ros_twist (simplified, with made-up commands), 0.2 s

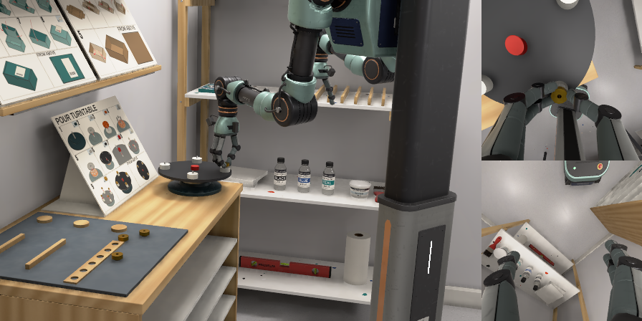R 591 -261 228, 0 0 -100, 0 100 0, 126, tips 0 -75 146, 12 74 147, -12 74 147. L 470 212 90, 2 1 -100, 21 -98 0, 14, tips 0 15 145, 12 -15 146, -12 -19 145. Base. Camera -1156 1301 595, 79 -56 -25, -57 -82 3

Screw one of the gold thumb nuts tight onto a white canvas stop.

right_twist: {linear: {x: 0.000, y: 0.000, z: 0.000}, angular: {x: 0.00, y: 0.00, z: 0.00}}
right_gripper: {position: 0.126}
right_thumb: {thumb_x: 0.000, thumb_y: 0.000, thumb_z: 0.000}
right_index: {index_x: 0.000, index_y: 0.000, index_z: 0.000}
right_middle: {middle_x: 0.000, middle_y: 0.000, middle_z: 0.000}
left_twist: {linear: {x: 0.021, y: -0.011, z: 0.003}, angular: {x: 0.00, y: 0.00, z: 0.00}}
left_gripper: {position: 0.000}
left_thumb: {thumb_x: 0.000, thumb_y: 0.000, thumb_z: 0.000}
left_index: {index_x: 0.000, index_y: 0.000, index_z: 0.000}
left_middle: {middle_x: 0.000, middle_y: 0.000, middle_z: 0.000}
cmd_vel: {linear: {x: 0.000, y: 0.000}, angular: {z: 0.00}}
